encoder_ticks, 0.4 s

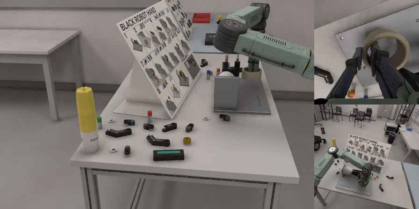R joints -22 105 81 114 72 92 83, 569 -263 89, -1 1 -100, -5 100 1, 15. Torso joints 619. Base. Camera 164 1204 609, 48 -77 -43, -85 -52 -2
1802,3240,2973,3345,2873,3098,2995,15,619,0,0,2048

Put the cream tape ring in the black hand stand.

1821,3231,2992,3307,2896,3093,3031,0,619,0,0,2048
